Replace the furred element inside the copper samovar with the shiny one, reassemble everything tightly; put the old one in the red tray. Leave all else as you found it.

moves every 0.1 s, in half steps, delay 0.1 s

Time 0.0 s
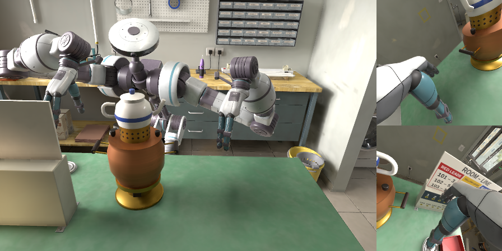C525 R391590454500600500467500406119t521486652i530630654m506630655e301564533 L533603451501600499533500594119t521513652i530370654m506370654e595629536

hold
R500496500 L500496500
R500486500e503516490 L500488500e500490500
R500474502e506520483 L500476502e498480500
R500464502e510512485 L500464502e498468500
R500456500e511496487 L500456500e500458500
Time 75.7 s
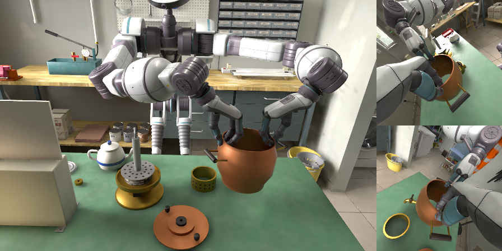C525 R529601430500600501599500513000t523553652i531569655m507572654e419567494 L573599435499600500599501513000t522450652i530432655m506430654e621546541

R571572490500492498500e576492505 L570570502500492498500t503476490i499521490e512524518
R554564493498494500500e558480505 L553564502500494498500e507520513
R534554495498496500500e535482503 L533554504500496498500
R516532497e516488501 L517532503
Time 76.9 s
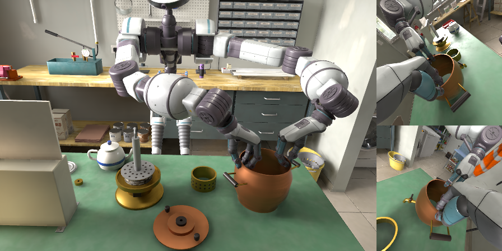C525 R543620428500600500598500519000t523553652i531569655m507572654e437566495 L587619435500600500598500519000t523450653i533433655m506430654e623554545

R495512497e498498500 L498508498504500497500
R495504497e498498500 L498500498
hold
Rt503522490i498480491
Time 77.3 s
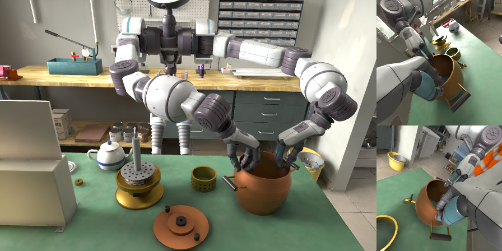C525 R543623427501600501598499519000t523553652i531569655m507572654e437565494 L586621435501600502598499520000t523450653i533433655m506430654e622555544

hold
Rt502511496i499490496m500496498 Lt501487496i497511496m500503499
Rt500501500i501500500m500499500e498492498 Lt500499500i500501500m500501500
Rt500499500i500501500m500501500 Lt500501500i500499500m500499500
hold
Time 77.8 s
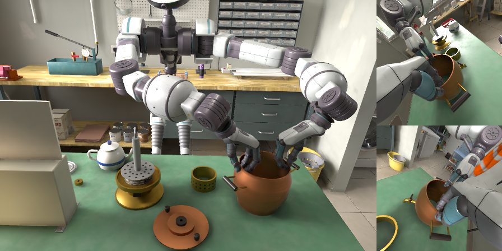C525 R543622427501600501598499519000t523552652i532571655m507573654e437564494 L586621435501600501598499519001t523451653i533431655m506429654e622555544

Rt500499499i500500499m500500499 Lt500501499i500500499m500499499
Rt500499500m500501500 Li500500499
Rt500494500i500504499m500504499 Lt500505500i501496500m500495500
Rt499488501i499508500m500510500 Lt499509500i500490499m500490500
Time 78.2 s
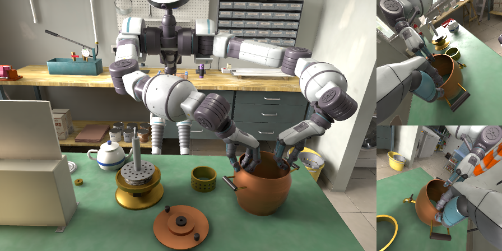C525 R543623427501600501598499519003t522550652i532573654m506575654e437564494 L587621435501600502598499519004t523453652i533429655m506427654e622554544

Rt499485501i498512500m500512500 Lt499512501i498487500m500488501
Rt499485501i499511500m499512501 Lt499510501
Rt500488500i499509500m499508500 Li497496500m499497500
Rt500492500m500504500 Lt500503500m499501500
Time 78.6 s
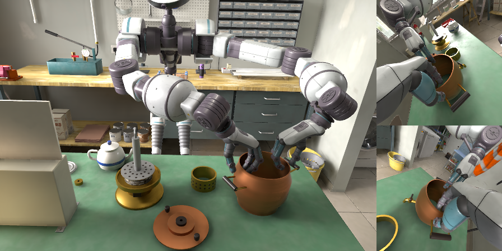C525 R543623427501600501598499519033t521534653i530585654m506589654e437564494 L586620435501600502598499519028t522465653i531416655m506415655e622554544

Rm500501500
Rm500498500 Lt500501500m500501500
hold
Re498490498
R500498500
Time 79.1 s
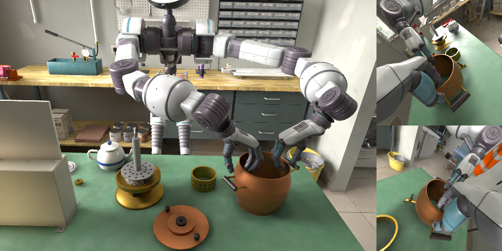C525 R543623427501600501598499519041t521528653i530589654m506589654e437564494 L586620435501600502598499519030t521467653i530417654m506417654e622554544

L500498500
R500490500
R500474500 L500500500
R496460501 L500492500
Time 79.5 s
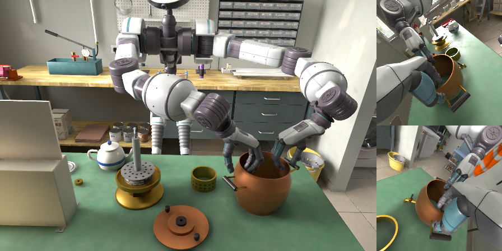C525 R543622427501600501598499519041t521528653i530589654m506589654e437562494 L586620435501600502598499519030t521467653i530417654m506417654e622554544

R489458504500502500500 L500474500
R472460512500508500500 L496458501
R447462521500518500500 L488454500500498500500
R424466529500526500500 L467456500500494500500
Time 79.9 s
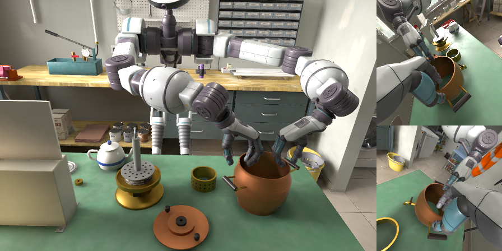C525 R541614428501600501599499517041t521528653i530589654m506589654e431559493 L586616435501600501598499519030t521467653i530417654m506417654e623553544

R409472535502530500500 L441456500500488500500e505478507
R404478540502532498500 L419462502500484500500e505478507
R402480540502532498500 L407468502498480500500e505482507
R402484540502532500500 L398476502498480500500e500488502
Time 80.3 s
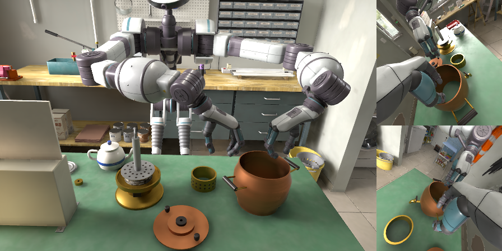C525 R524608435501600500600499496041t521528653i530589654m506589654e403555493 L576607435501600502596499526030t521467653i530417654m506417654e624549545

R402482538502534502500 L394478503498478500500e497486495
R400484538502534502500 L394478501500478500500e491484487
R397484535502534500500 L394480503500478502500e491486487
R398480531500536500500 L394476501498478502500e489484484
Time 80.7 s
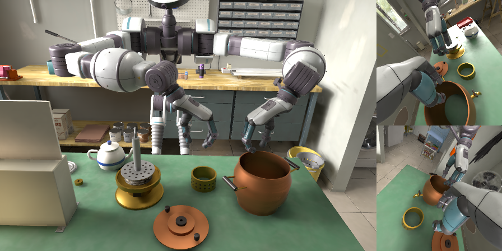C525 R504605443501600500596499473041t521528653i530589654m506589654e377549499 L555603435502600501591498541030t521467653i530417654m506417654e623546544

R397478525500536500500 L393480503498478502500e483482477
R398476518502536502500 L394480503498478500500e478480472
R396474509502536502500 L396478500498478500500e476478470
R399472496500536502500 L396480500498480500500e471476465
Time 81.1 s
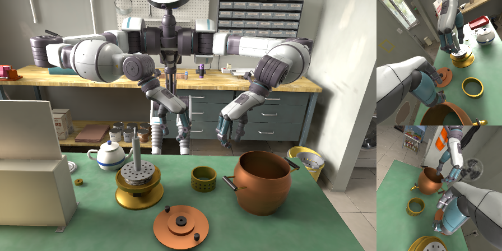C525 R483600448501600500586499449041t521528653i530589654m506589654e356543509 L533598435501600501584499555030t521467653i530417654m506417654e619542539

R404470478500536502500 L400480502498480502500e468476464
R413468464500532502500 L414482501498482502500
R422476458500530502500 L439486500498486500500
R440488463500524500500 L465494499500492500500
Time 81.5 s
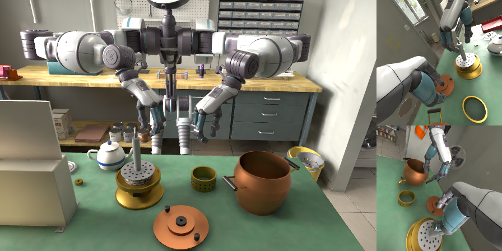C525 R463594445501600500571500430041t521528653i530589654m506589654e344539518 L513594436500600500575500566030t521467653i530417654m506417654e613538532

R462502475500516500500 L484498501
R481510487500508502500 L498500500
hold
hold
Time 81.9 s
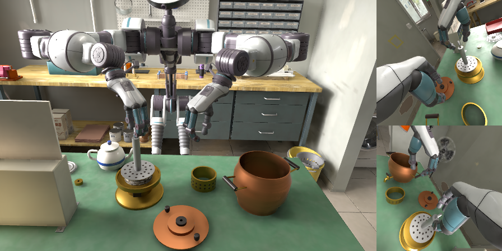C525 R454594439501600500561500421041t521528653i530589654m506589654e340539521 L508593436500600500573499568030t521467653i530417654m506417654e611537530

hold
hold
Lt500501500i500498501m500501500
Lt500511502i499486503m500509495
Lt500527502i496471502m501523473
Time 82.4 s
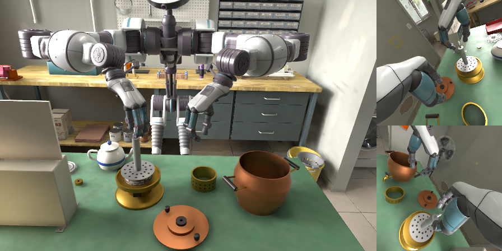C525 R454594439500600500561500421041t521528653i530589654m506589654e340539521 L509593436500600500573500568030t521467653i530416655m506417654e611537530

R500500500 Lt500538499i494465499m502525455
Lt500535497i493469496m504514452
Lm502506468
Lm500501486
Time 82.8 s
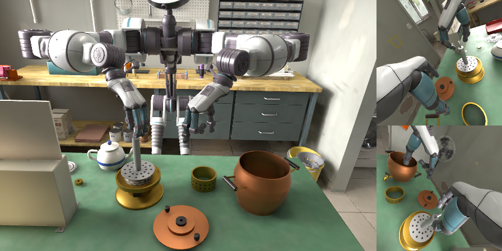C525 R454594439500600500561500421041t521528653i530589654m506589654e340539521 L509593436500600500573500568073t521505654i524378655m508444609e611537530

Lm500502494
Li500499500
Lt500501500
hold
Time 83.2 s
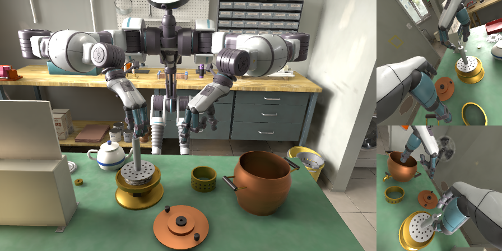C525 R454594439500600500561500421041t521528653i530589654m506589654e340539521 L509593436500600500573500568084t521513652i522370653m509446593e611537530

hold
R500520500e500502500 Lt500491501i500503501
R500540500e500510500 Lt500488502i500506502
R502562502e498522500 Lt500489501i500509502
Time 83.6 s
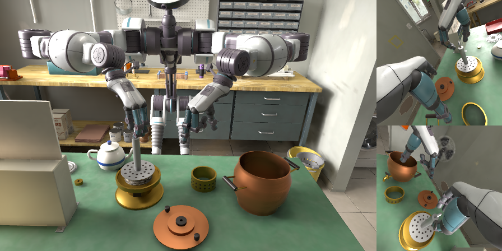C525 R454595439500600500561500421041t521528653i530589654m506589654e340539521 L509593436500600500573500568083t521512652i522371653m509446593e611537530

R502568502e498530500 Lt500491500i500511501
R500564502e498528500 Lt500490500i500511500
R500544500 L500500500t500490500i500510500
R500530500 Lt500491499i499510500
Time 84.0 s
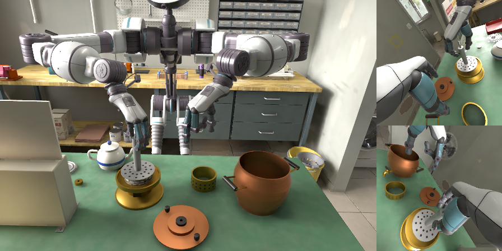C525 R454608440500600500561500421041t521528653i530589654m506589654e340544521 L509593436500600500573500568061t521497653i522385655m509446593e611537530

R502520500 Lt501490493i500510496
R500512500 Lt501489487i500510492
Lt502491484i502509487
Lt501494488i502508485
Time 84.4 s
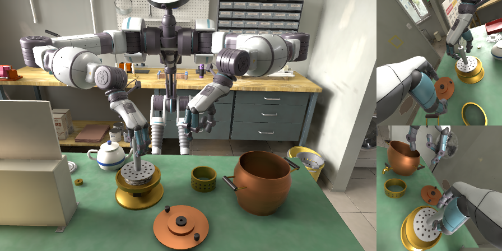C525 R454612440500600500561500421041t521528653i530589654m506589654e341546520 L509593436500600500573500568040t522483647i522399651m509446593e611537530

Lt501494492i502508489
Lt500493496i501503494
Lt500496498i500503498
Li500504499
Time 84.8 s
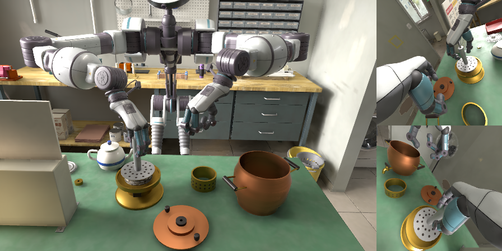C525 R454612440500600500561500421041t521528653i530589654m506589654e341546520 L509593436500600500573500568026t524474634i525409636m509446593e611537530

hold
Rt500501500i500499500m500499500 Lt500498500i500502500
Rt500504500i500496500m500496500 Lt500499500i500501500
Rm500496500 Lt501497499i501503499m500500497
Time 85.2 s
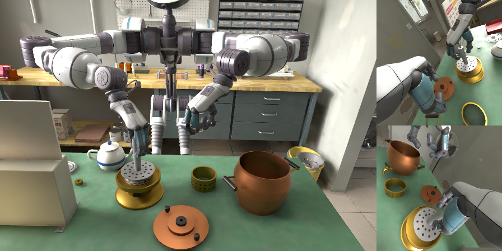C525 R454612440500600500561500421040t521528653i530588654m506588654e341546520 L509593436500600500573500568022t524472633i525413635m509446593e611537530

Ri500496500m500496500 Lt500501500i500500501m500499500
Rt500503500i500496500m500496500 Lt501500500i500499500
Ri500496500m500496500 Lt500500501
Rt500503500i500496500m500496500
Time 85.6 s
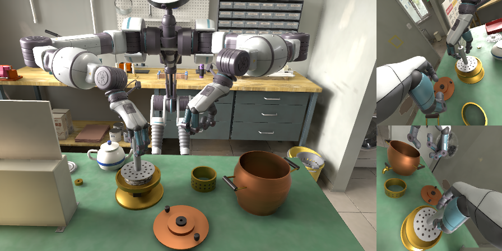C525 R454612440500600500561500421030t521532653i530583654m506583654e341546520 L509593436500600500573500568021t524471633i525413635m509445593e611537530

Rt500503500i500496500m500496500
Rt500503500i500496500m500496500
Rt500503500i500496500m500496500
Rt500503500i500496500m500496500
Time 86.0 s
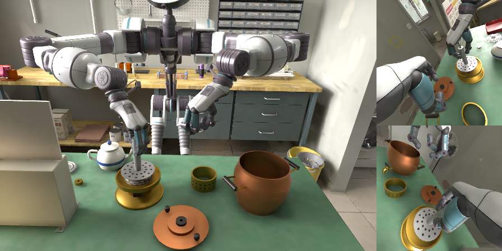C525 R454612440500600500561500421022t522536653i530578654m506578654e341546520 L509593436500600500573500568021t524470634i525413635m509445593e611537530

Rt500503500i500496500m500496500
Rt500499500i500495500m500500501
Rt500501500i500499500m500500499
Rt500506499i500498499m500499499
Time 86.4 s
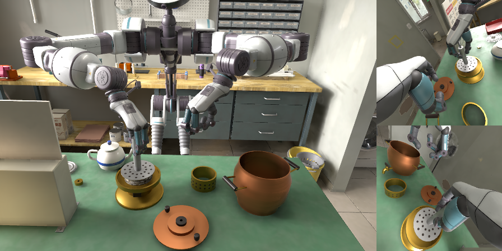C525 R454612440500600500561500421019t522536653i530574655m506576655e341546520 L509593436500600500573500568021t524470634i525413635m509445593e611537530

Rt501509498i500498499m500498499
Rt500505499i500499499m500499500
R500498500i500498499m500498500
R500496500t500505499i500496499
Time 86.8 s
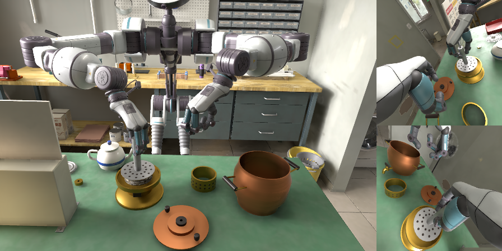C525 R454612440500600500561500421017t522538653i530575654m506576654e341546520 L509593436500600500573500568021t524470634i525413635m509445593e611537530

R500492500m500497499
R500488500t500507499i500495499m500496499
R500480500
R500470500
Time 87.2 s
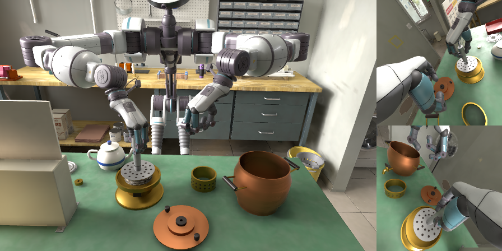C525 R454611440500600500561500421016t522538653i530574654m505575655e340546520 L509593436500600500573500568021t524470634i525413635m509445593e611537530

R500444500t501508498
R500422500t501509497i500495498m501496498e498462502 L498502500
R500408500t501510497i500494498e500454502 L484508501503498504500
R500408500t501511497e502454502 L464518503505496505500
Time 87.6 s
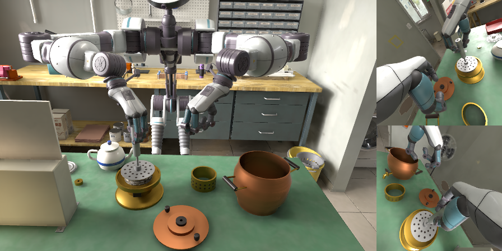C525 R454599440500600500561500421016t522538653i530574654m506575655e340542521 L508593436500600500573500568021t524470634i525413635m509445593e611537530

R500408500e502460502 L439530502508492509500
R500410498e502462502 L419540502511490512500
R500416498i499494498e502466502 L407548504511490514500
R498424500e504466501 L403548505511490516500
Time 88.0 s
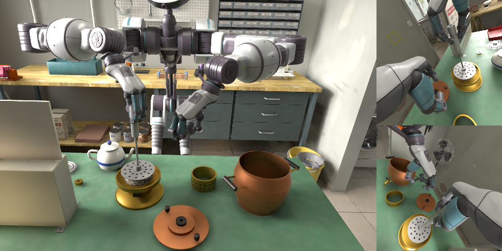C525 R454580439500600500561500421015t522538653i530574654m506575654e341533521 L495600436493600507569500572021t524470634i525413635m509445593e606539525

R492442502 L403546505511488516500
R482468504 L403548505513488516500e449528461
R460498504 L403548505511488516500e447530462
R440522506500502500500 L403548503511488516500e448532465
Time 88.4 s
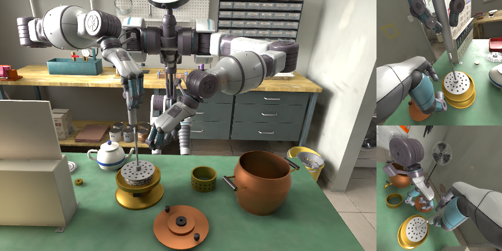C525 R452570440500600500561500421016t522538653i530574654m506575654e340528522 L475610438481597515563500578021t524470634i525413635m509445593e596545516

R426548509 L409552504511490514500e449538467
R422564509 L419550504509490513500e452536473
R426578509500502500500 L444546503506492509500e464532481
R434586507 L466536503504496507500e480524490
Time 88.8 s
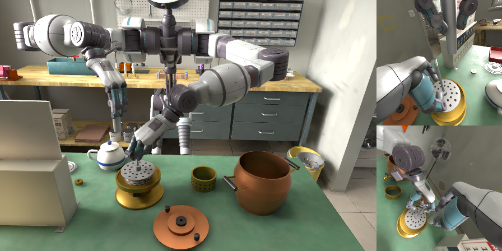C525 R437581441500600500561500420016t522538653i530574654m506575654e331533530 L457620439471594521557500582021t524470634i525413635m509445593e585551509

R442594507500502500500 L488522500e491516496
R448596506502502500500
R454596505500504500500
R455600507e481534526 L500500502
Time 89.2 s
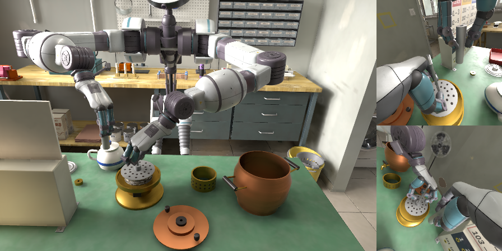C525 R425599443500600500559500419016t522538653i530574654m506575654e324541538 L454623439469593521556500583021t524470634i525413635m509445593e582555508

R458600506500502500500e482532524
R460592504e486530521
R464594505500502500500t501509498i500495499e487530519 L500500500
R468584502t501508498i500496499
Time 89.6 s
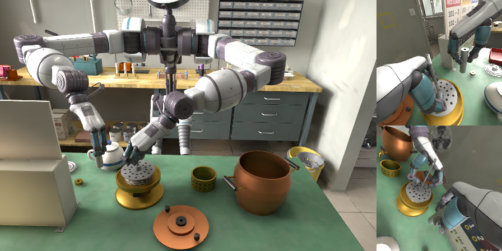C525 R417619444500600501558500419016t522538653i530574654m506575654e320548543 L454624439469593521557500583021t524470634i525413635m509445593e582555508

R472582504t501509498i500495499
R478574502t501510497i499494498
R484560501m500495498
R490546502
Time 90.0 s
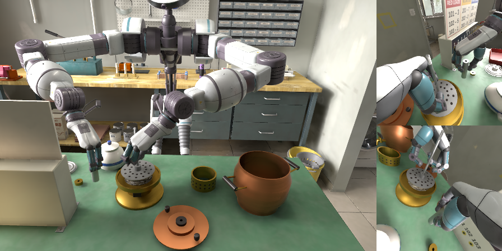C525 R412635445500600500558500418016t522538653i530574655m506575654e319554545 L454623439469593521557500582021t524470634i525413635m509445593e582555508

R496524501500502500500
R500508500i500494498
hold
hold
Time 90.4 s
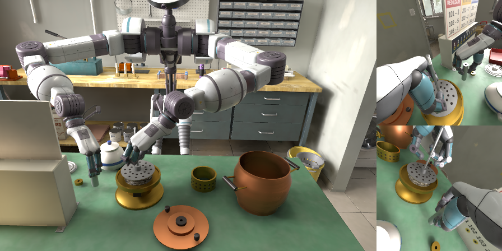C525 R411640445500600500557500418015t522538653i530574654m506574654e319557546 L454623439469593521557500582021t524470634i525413635m509445593e582555508

R498512502498500498500 L502520500
R496524503497500496500 L502536498
R496526503e500508502 L502546498
R500514498e502500498 L502538498
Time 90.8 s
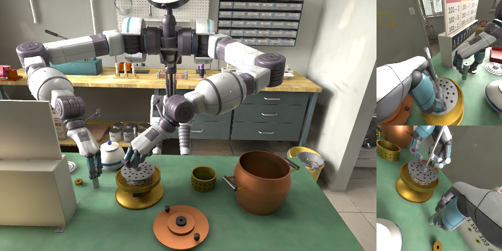C525 R410643445501600499557499418015t522538653i530574654m506574654e319558546 L454628439469593521557500582021t524470634i525413635m509445593e582557508

R502506500e502498498 L502530500
L502524502
L500510500500498500500
hold
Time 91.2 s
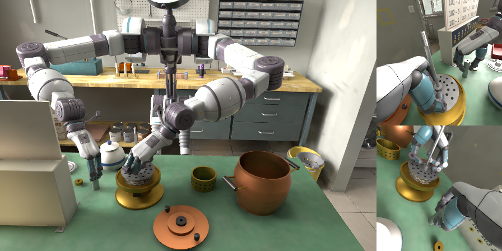C525 R411644445502600499557498418015t522538653i530573654m506574654e319558546 L454634438469593521557500582021t524470634i525413635m509445593e581560508

hold
hold
Rt500508498i500496499m500497499 Lt500498499i500501500
Rt500503500i500499500m500499500 Lt500495499i500504500
Rt500499500i500501500m500501500
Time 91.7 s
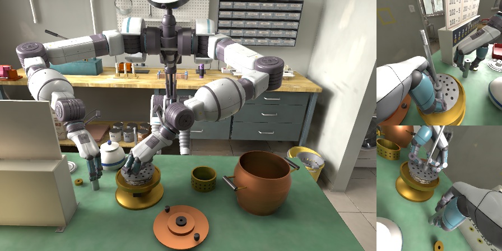C525 R410644445502600499557498418016t522538653i530574655m506574654e319558546 L454634438469593521556500583020t524469633i525413635m509445593e581561508

Lt500497500i501504500
Rt500499500i500501500m500501500 Li501504500
Ri500501500m500501500 Lt500499500i501504500
Rt500497500i500503500m500503500 Lt500498500i500504500
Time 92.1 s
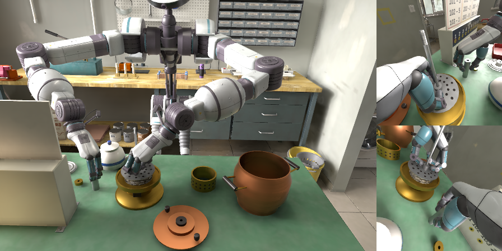C525 R410644445502600499557498418019t522536653i530575655m506576655e319558546 L454634438469593521556500583013t524465633i526419635m509445593e581561508

Rt500493500i500509500m500509500 Lt500497500i500504500
Rt500491500i500512500m500511500 Lt500497500i500504500
Rm500509500 Lt500502500i500500501
Rt500497500 Lt500499499i500502499m500501499
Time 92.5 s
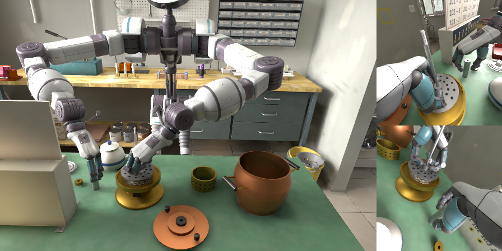C525 R410644445502600499557498418037t522529653i530585655m505586655e319558546 L454634438469593521556500583009t524463633i526422635m509445593e581561508

Lt500495497i501505497m500501496
R500498500 Lt500493497i501507496
R500482500 Lt501494498m500500496
R500462500 Lt501493498i501507498m500500496
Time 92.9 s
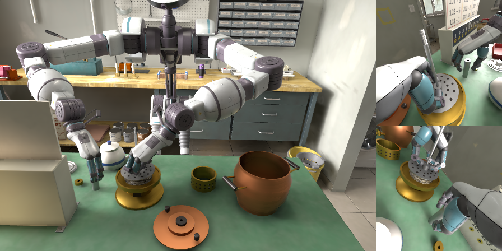C525 R410644445502600499557498418041t522527653i530588655m505588655e319558546 L454634438469593521556500583007t524462632i527424634m509446589e581561508

R500438500 Lm500500496
R498426502 Lm500500496
R497424505500502500500e492468510 Lt501492498i501508497m500500496
R495428513500506500500 L500496500
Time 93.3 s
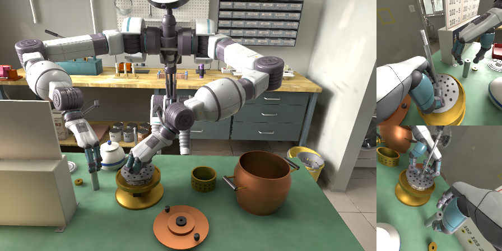C525 R410631445502600499557498418041t522527653i530588655m505588655e318555548 L454634438469593521556500583007t524462632i527424635m509446584e581561508

R491426524500510502500 L500492500m500500496
R487418535502516502500 L500488500
R482412542502520502500 L500478502
R481412547502522500500 L500464502t502492497m500498498
